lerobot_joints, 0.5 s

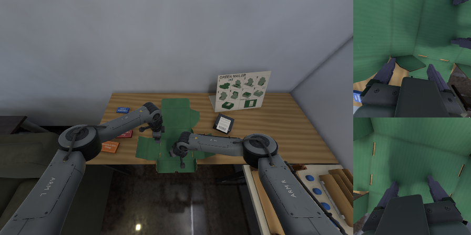R joints 70 11 -110 81 -52 -26 130, 472 1 18, 23 11 -97, 42 -91 0, 80. L joints 76 15 -102 62 -69 -7 49, 567 123 77, 5 2 -100, -100 -2 -5, 86. Torso joints 487. Base. Head 0 57. Camera 230 0 827, 54 0 -84, 0 -100 0
{"right_j1.pos": 69.6, "right_j2.pos": 11.3, "right_j3.pos": -109.6, "right_j4.pos": 81.2, "right_j5.pos": -51.7, "right_j6.pos": -26.4, "right_j7.pos": 130.1, "right_grip.pos": 85, "left_j1.pos": 76.2, "left_j2.pos": 14.9, "left_j3.pos": -102.4, "left_j4.pos": 62.1, "left_j5.pos": -69.0, "left_j6.pos": -7.3, "left_j7.pos": 48.8, "left_grip.pos": 92, "t1.pos": 487.1, "forward.pos": 0.0, "left.pos": 0.0, "turn_left.pos": 0.0, "pan.pos": 0.1, "tilt.pos": 57.3}

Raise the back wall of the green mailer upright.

{"right_j1.pos": 68.8, "right_j2.pos": 11.0, "right_j3.pos": -110.3, "right_j4.pos": 80.3, "right_j5.pos": -50.4, "right_j6.pos": -26.9, "right_j7.pos": 129.5, "right_grip.pos": 85, "left_j1.pos": 76.3, "left_j2.pos": 17.1, "left_j3.pos": -101.2, "left_j4.pos": 65.9, "left_j5.pos": -70.1, "left_j6.pos": -7.0, "left_j7.pos": 50.1, "left_grip.pos": 68, "t1.pos": 486.2, "forward.pos": 0.0, "left.pos": 0.0, "turn_left.pos": 0.0, "pan.pos": 0.2, "tilt.pos": 57.3}
